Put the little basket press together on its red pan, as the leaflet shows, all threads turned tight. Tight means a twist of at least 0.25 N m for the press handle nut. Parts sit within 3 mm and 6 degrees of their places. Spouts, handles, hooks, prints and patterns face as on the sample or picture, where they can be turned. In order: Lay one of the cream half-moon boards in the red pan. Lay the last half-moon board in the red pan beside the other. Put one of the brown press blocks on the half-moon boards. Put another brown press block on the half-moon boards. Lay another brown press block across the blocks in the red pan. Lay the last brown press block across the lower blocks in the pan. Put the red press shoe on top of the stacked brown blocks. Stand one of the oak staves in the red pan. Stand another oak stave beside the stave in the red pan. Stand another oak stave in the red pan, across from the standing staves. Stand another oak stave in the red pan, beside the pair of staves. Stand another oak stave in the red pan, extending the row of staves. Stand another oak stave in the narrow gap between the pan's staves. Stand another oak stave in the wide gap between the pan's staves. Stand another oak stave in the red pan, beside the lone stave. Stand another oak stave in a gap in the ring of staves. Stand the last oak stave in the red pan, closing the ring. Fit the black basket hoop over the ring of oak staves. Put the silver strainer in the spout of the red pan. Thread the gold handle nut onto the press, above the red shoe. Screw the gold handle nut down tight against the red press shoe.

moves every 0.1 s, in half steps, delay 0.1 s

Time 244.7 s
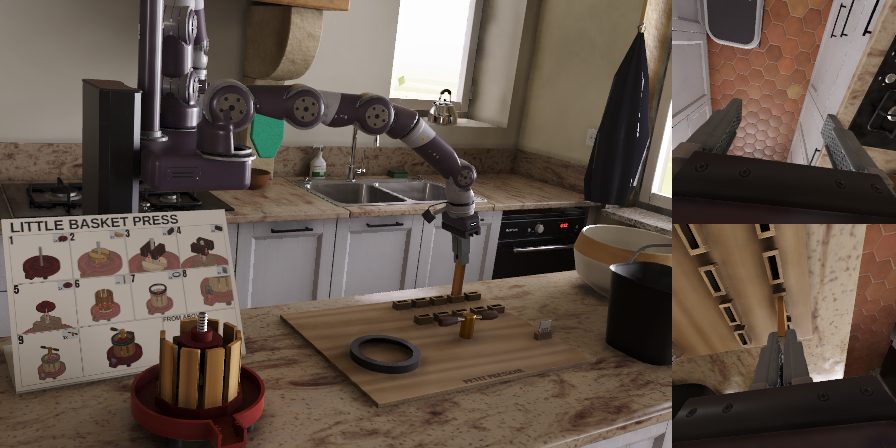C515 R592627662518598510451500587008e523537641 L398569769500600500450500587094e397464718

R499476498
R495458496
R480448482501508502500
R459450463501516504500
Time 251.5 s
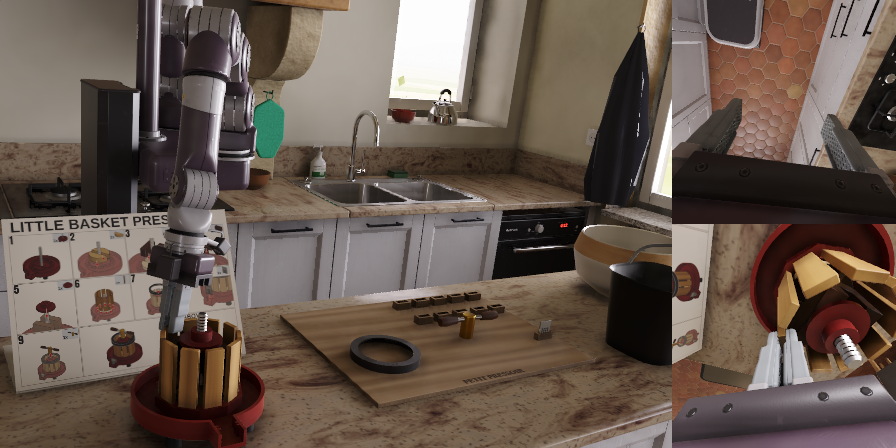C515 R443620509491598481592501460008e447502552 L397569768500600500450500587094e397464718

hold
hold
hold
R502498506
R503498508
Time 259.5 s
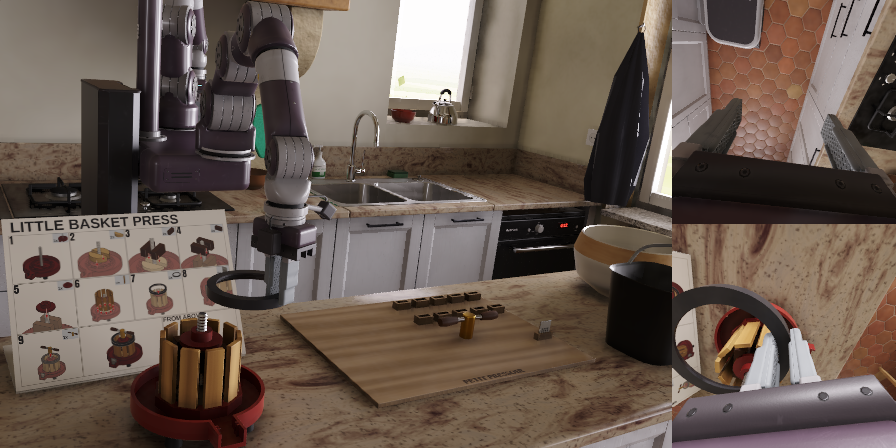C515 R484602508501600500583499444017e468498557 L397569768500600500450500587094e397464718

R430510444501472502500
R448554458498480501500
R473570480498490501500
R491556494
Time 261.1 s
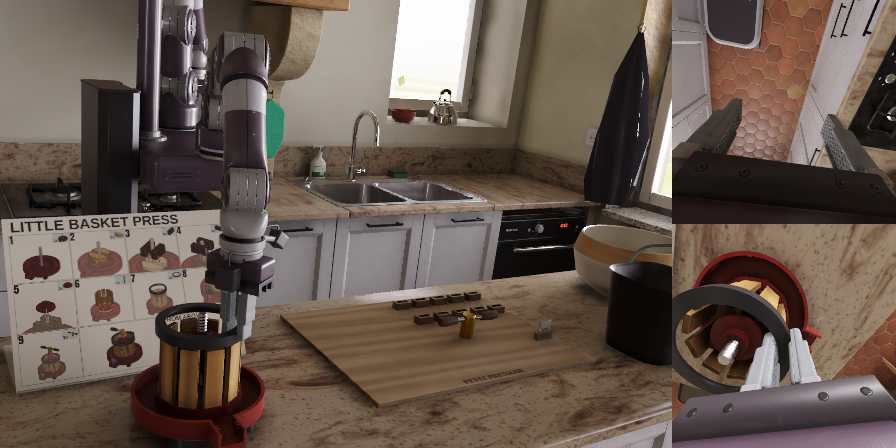C515 R471615497500600501592501461017e460511548 L397569768500600500450500587094e397465718

R501508502
R501508502
R501506504
R499506506
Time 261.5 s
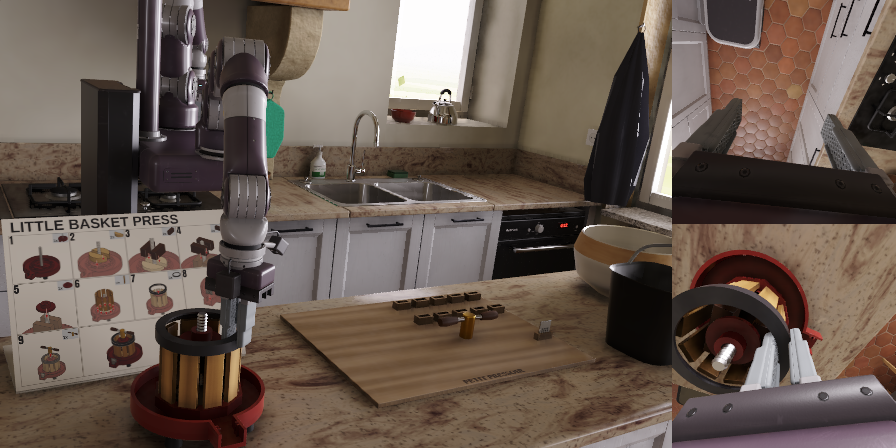C515 R471617497499600501592501461017e461513548 L397569768500600500450500587094e397464718

R498506504
R500508503
R500506503
R501502504
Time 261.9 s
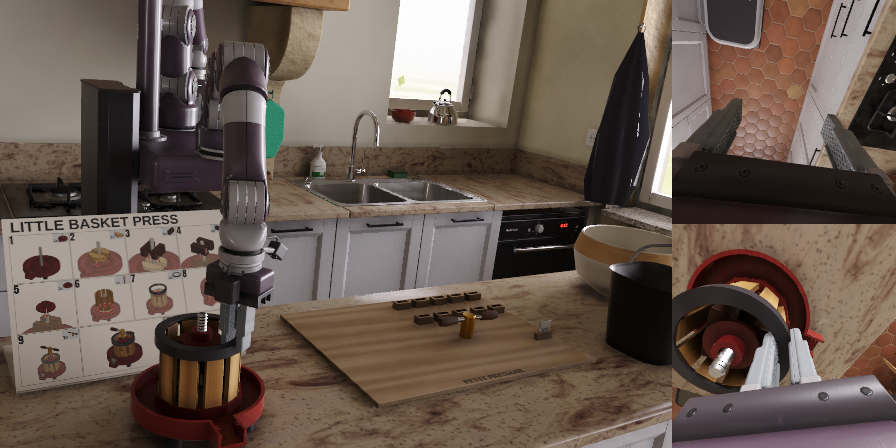C515 R471620497499600500592501461017e461515547 L397569768500600500450500587094e397465718

hold
hold
R501498504501500502510
R500500503500500500508
hold
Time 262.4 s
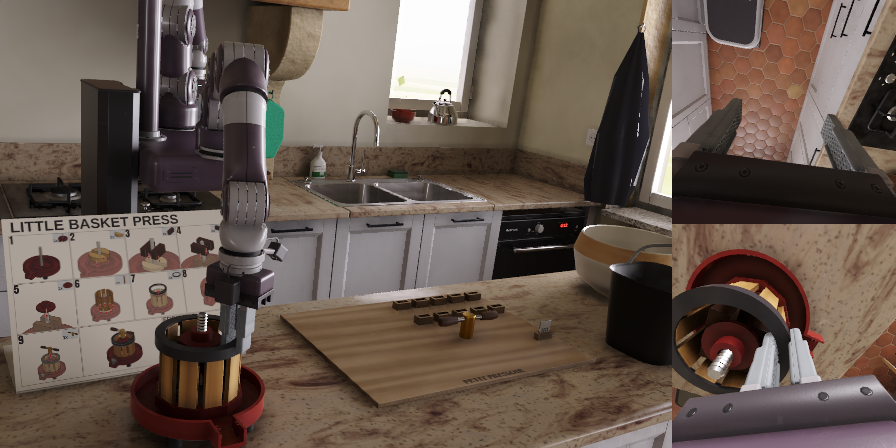C515 R471620497499600501592501461026e461515547 L397569768500600500450500587094e397464718

R500486503
R502464503
R515456507500492500500
R534466513500480500500
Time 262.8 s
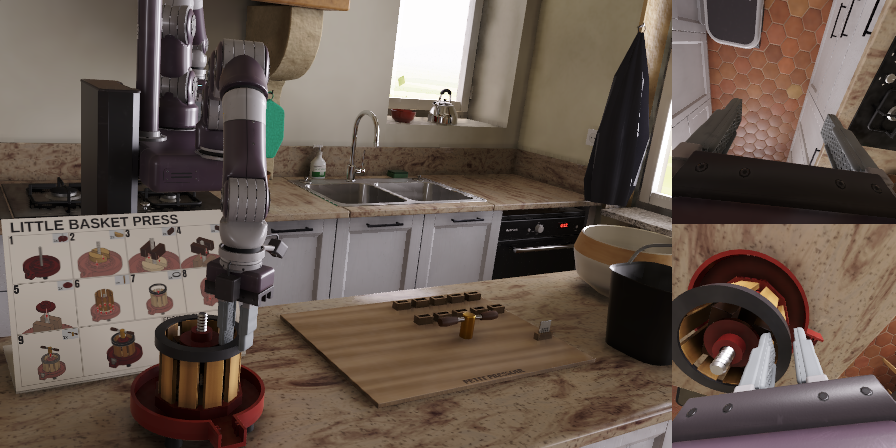C515 R471617497500600500592501461025e461513548 L397569768500600500450500587094e397464718

R553484519500470500500
R565498522500464500500
R570508526500460500500
R570510526500460500491
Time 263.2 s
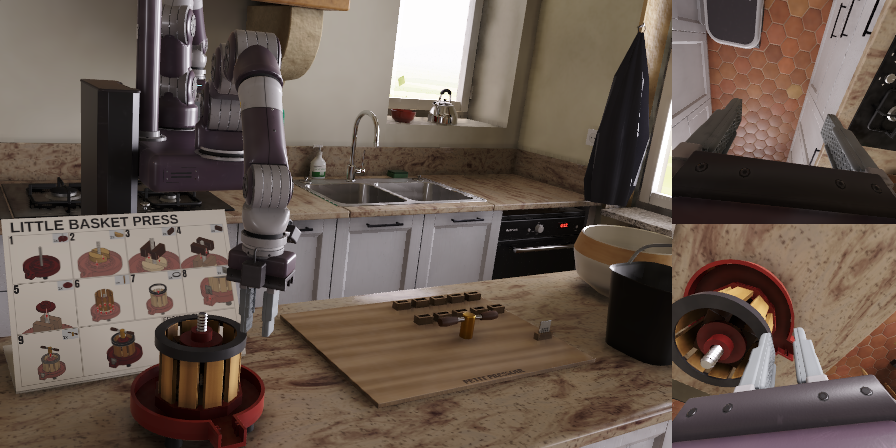C515 R481613500499600500598501479025e466510550 L397569768500600500450500587094e397464718

R569510527500460500500
R567510528500460500500
R567510531502460499500
R568510533502460499500
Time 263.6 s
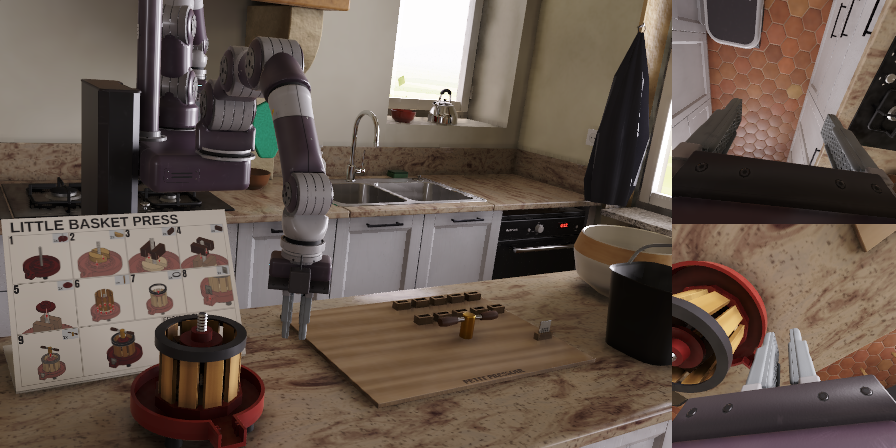C515 R495616505499600500600501508016e475512553 L397569768500600500450500587094e397464718

R565510532499460498500
R566508534499460498500
R564508538499460498500
R561510540502462499500
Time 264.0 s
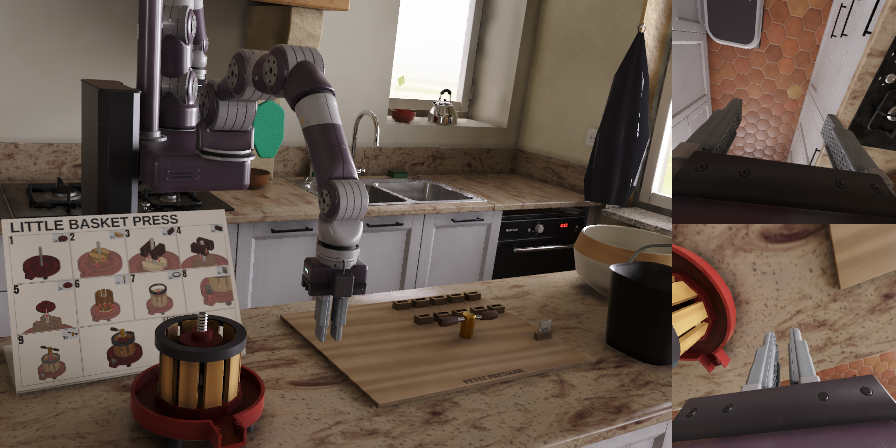C515 R509618511499600500593501536016e483514556 L397569768500600500450500587094e397464718

R560512543502460499500
R561510545500460500500
R560508546499460498500
R557510548499460498500
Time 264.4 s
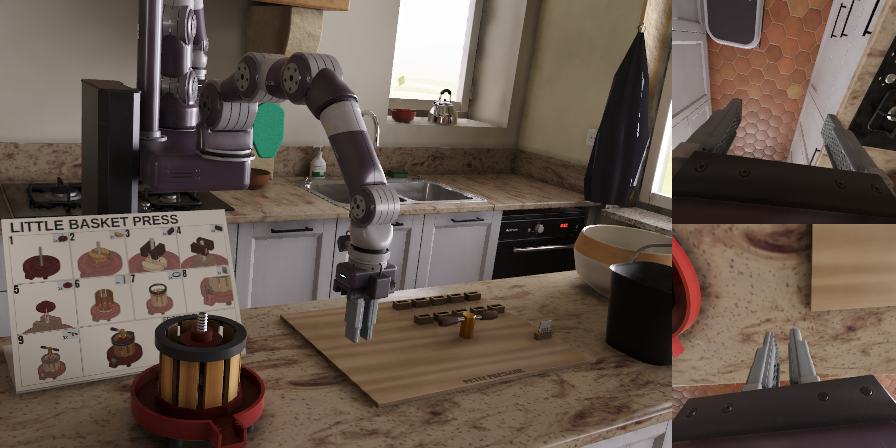C515 R522621520499600500579501561016e491517561 L397569768500600500450500587094e397464718

R555510549502460499500
R553510550502460499500
R553510553502460499500
R553510553499460498500
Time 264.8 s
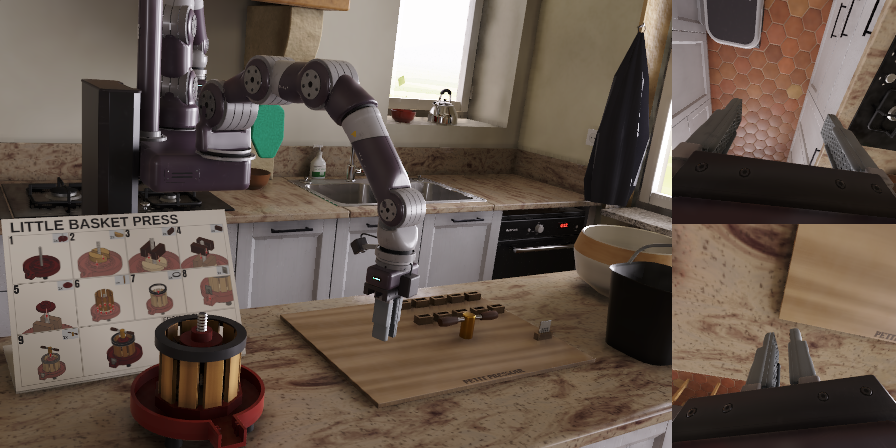C515 R534623529499600500558500581016e498519566 L398569768500600500450500587094e397464718

R550508556499462498500
R546510558500460500500
R545510559502460499500
R546510561502460499500
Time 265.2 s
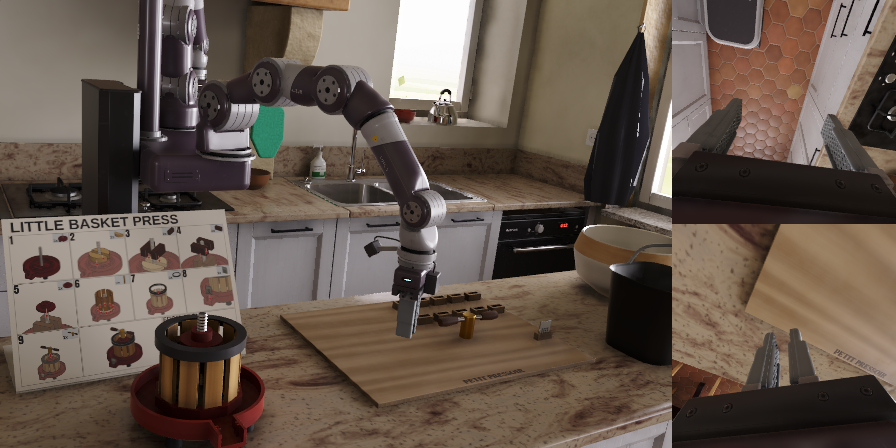C515 R545626541499600499533501595016e505521573 L398569768500600500450500587094e397464718

R541508561500460500500
R538510564500460500500
R537510565502460499500
R537508565500460497500
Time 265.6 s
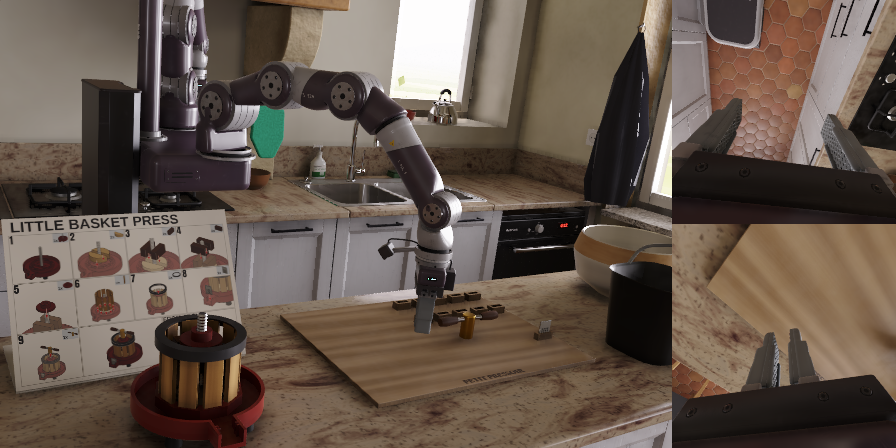C515 R554628553499600499504501600016e511524581 L398569768500600500450500587094e397464718

R537508565500462497500
R532510566500462500500
R532510566500460500500
R532508566502460499500
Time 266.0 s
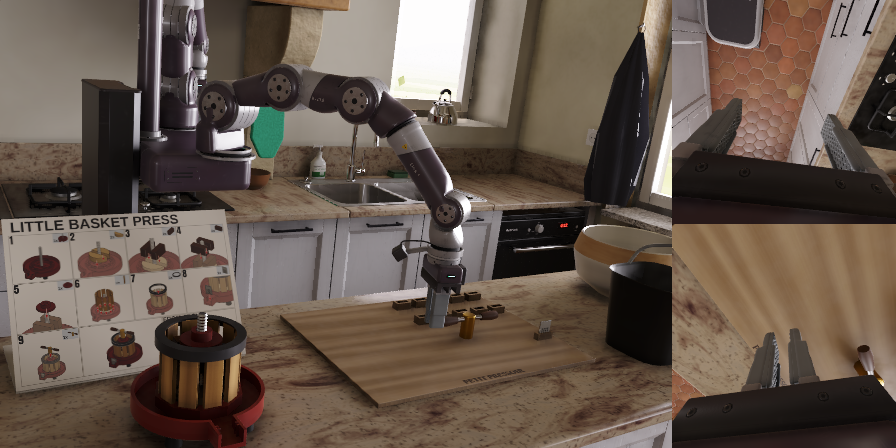C515 R562631567500600499476500597016e516526589 L398569769500600500450500587094e397464718

R526508557502466499500
R519506543500474500500
R511502526499486498500
R504500512502494499500
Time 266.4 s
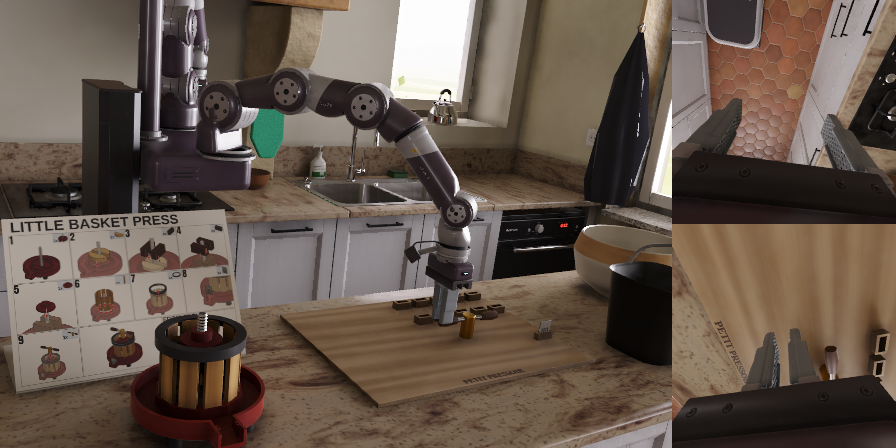C515 R568633579499600499453500588016e519529596 L398569769500600500450500587094e397464718

hold
hold
hold
R497496500
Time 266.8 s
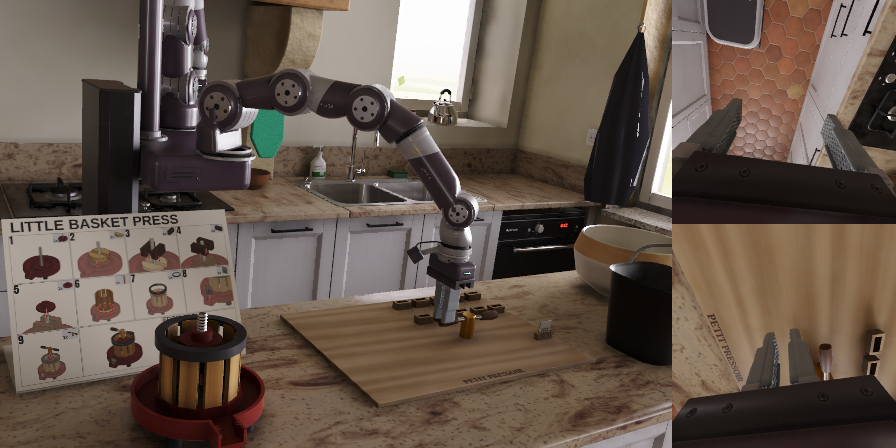C515 R569633580500600500450500587016e519530596 L398569769500600500450500587094e397464718

B501500500
B506500500
B516499500
B528499500
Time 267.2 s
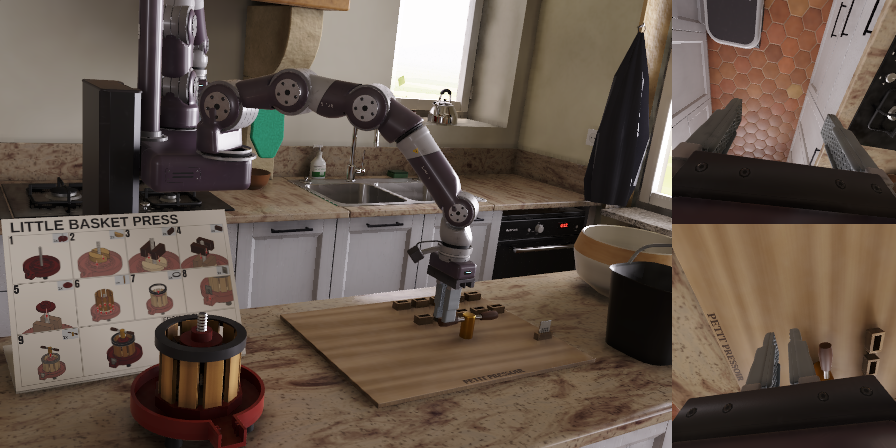C515 R569633580500600500450500587016e520529597 L398569769500600500450500587094e398464719

B539499501
R510504507498500501500 B547499501
B554498501
B560497501
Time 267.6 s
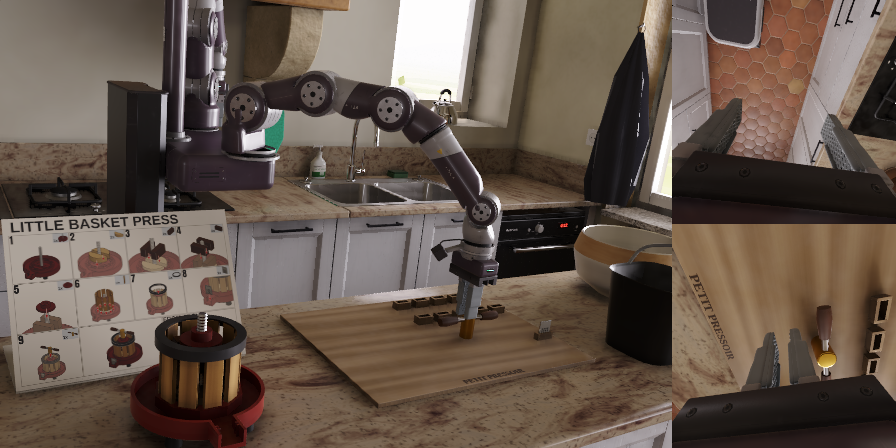C515 R585633589500600500450500587016e533530604 L413569777500600500450500587094e411465726

B564497501
B564498501
B563498500
B561498501
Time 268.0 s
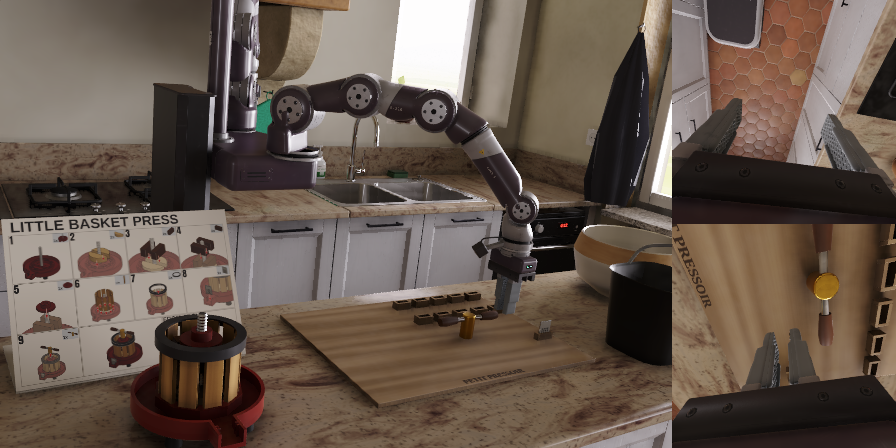C515 R608633602500600500450500587016e556529616 L436569789500600500450500586094e433464737

B556498501
B549498501
R493496497 B540498500
B530499500
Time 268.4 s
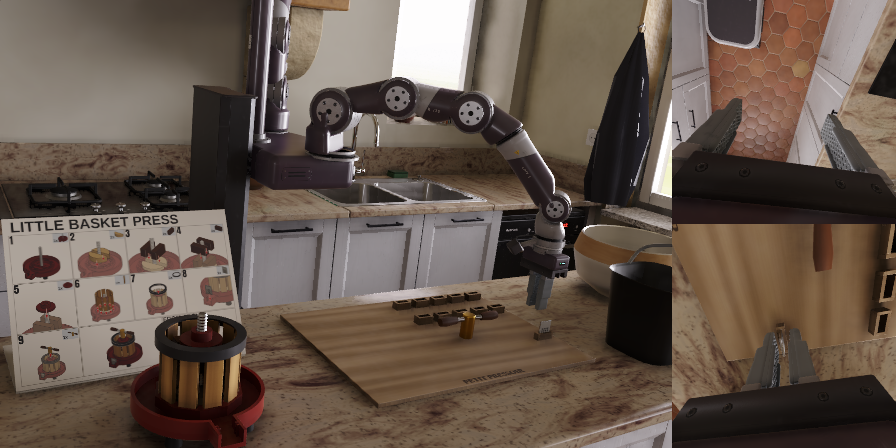C515 R629633613500600500450500586016e576529627 L456569800500600500450500586094e454464748

B519500500
B509500500
hold
hold
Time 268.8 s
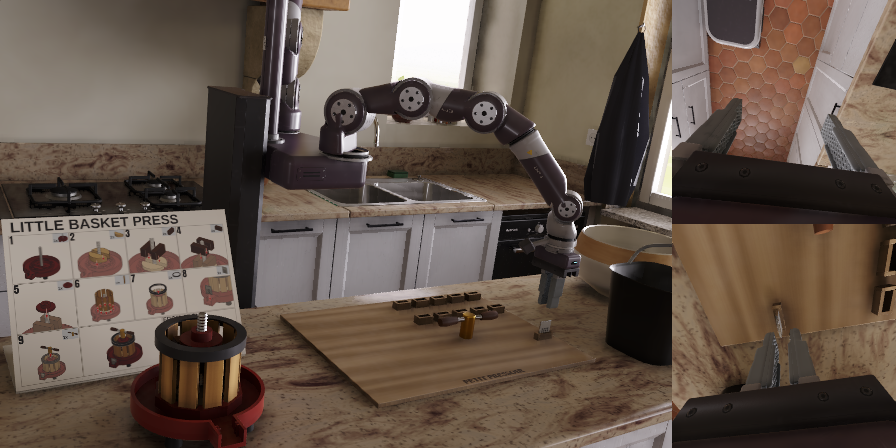C515 R634633616500600500450500586016e584529632 L462569803500600500450500586094e462464752

hold
hold
hold
R505512497
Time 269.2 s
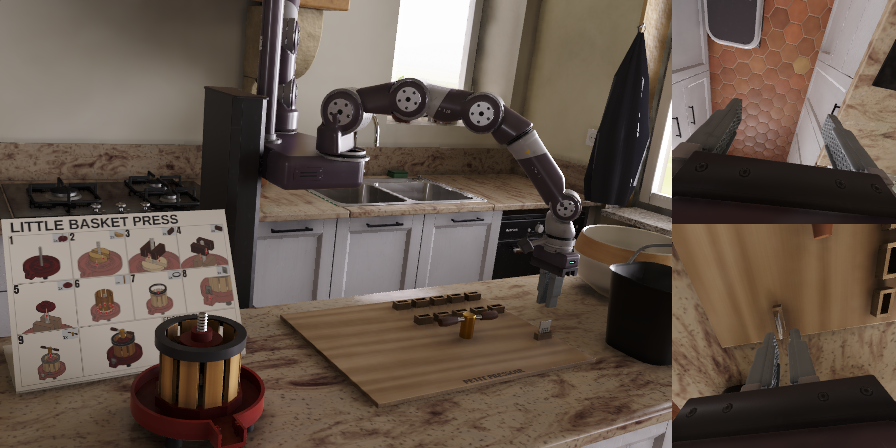C515 R634633616500600500450500586016e584529632 L461569803500600500450500586094e462464753

R507528493
R504542492
R501546494
R499538498
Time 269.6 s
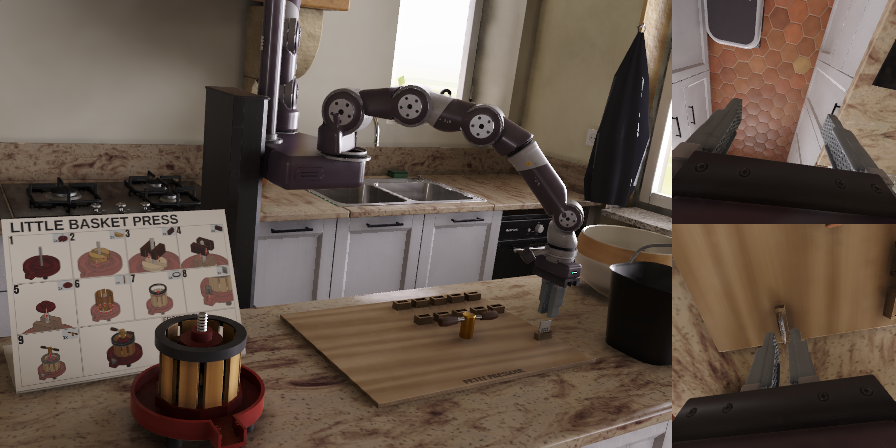C515 R635640614499600500450500586016e585536631 L462569803500600500450500586094e462464753

R498526501
R498514501
hold
hold
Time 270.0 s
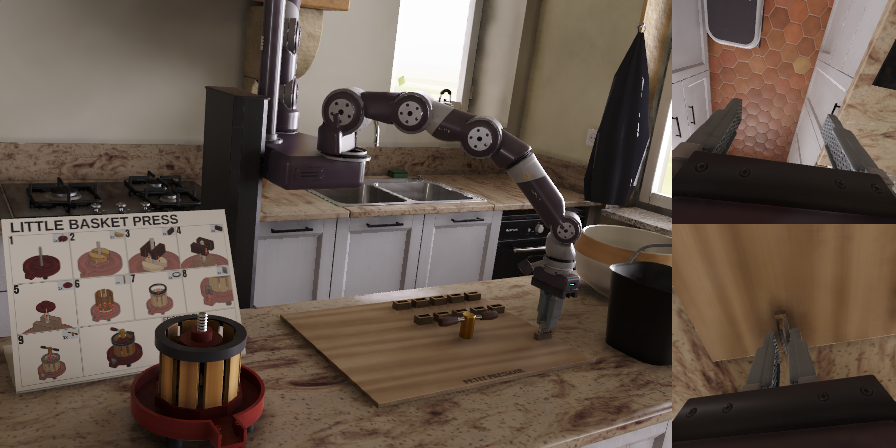C515 R635645614500600500450500586016e585543631 L462569803500600500450500586094e462464753

R497496500500502500484
hold
hold
R498498501
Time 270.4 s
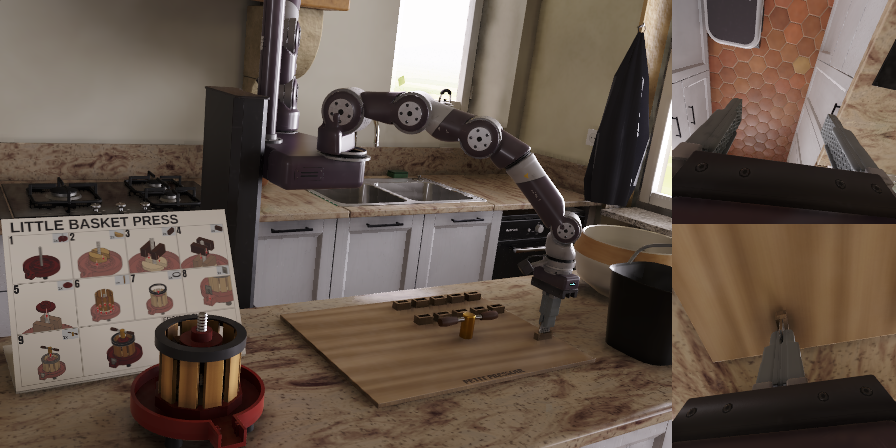C515 R635645614499600500450500587002e585543631 L462569803500600500450500586094e462464753

R498494501
R498476501
R495458496
R482448478
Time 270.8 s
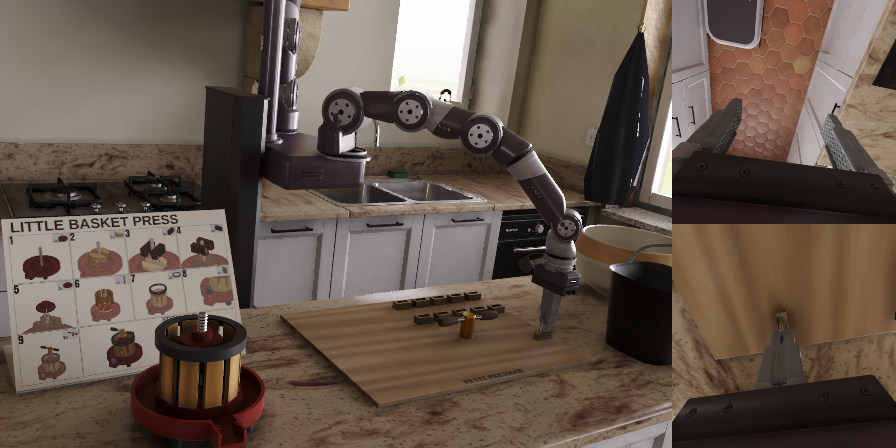C515 R635642614500600500451500587002e585541631 L462569803500600500450500586094e462464753

R465450454
R446464428
R435476411500498500500
R429484403
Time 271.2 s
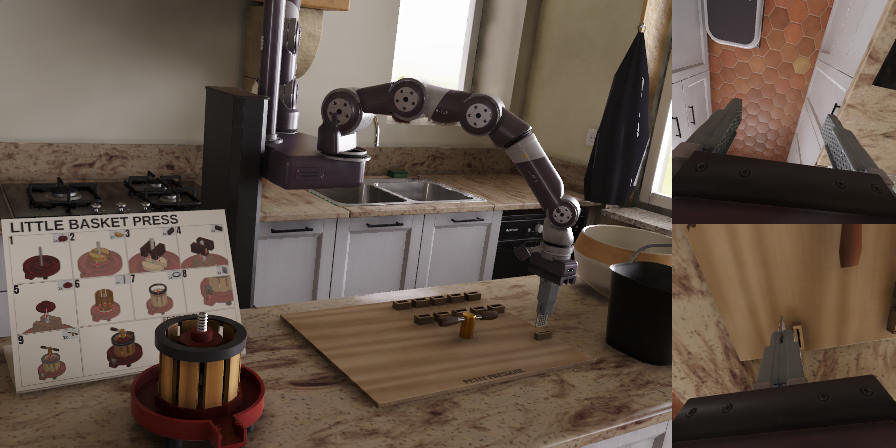C515 R628634603500600500450500587002e582530626 L462569803500600500450500586094e462464753

R430482400
R429484403
R430484405
R432484404
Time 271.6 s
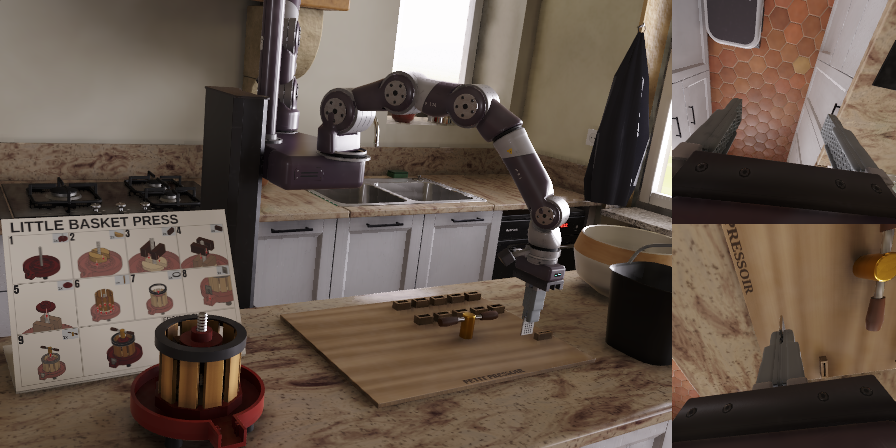C515 R614631583500600500450500586002e574525613 L462569803500600500450500586094e462464753

R432484404
R432484404
R432484404500498500500
R430484405
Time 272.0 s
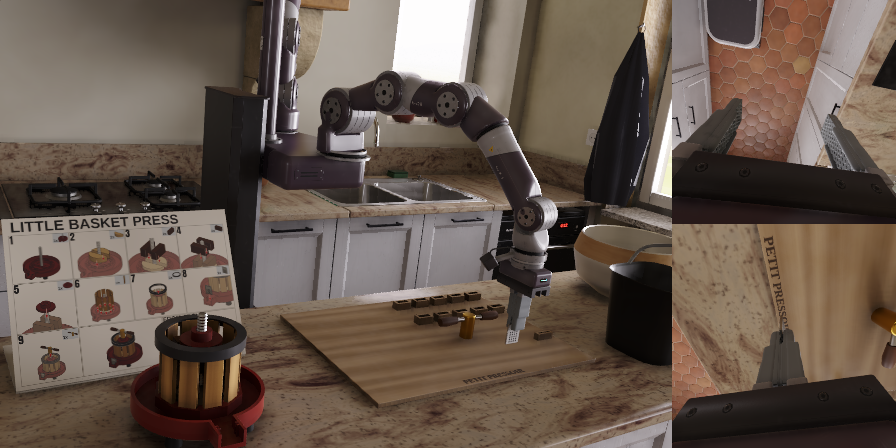C515 R600628563500600500450500586002e565524601 L462569803500600500450500586094e462464753

R437484410
R448486426
R463490450
R480494475
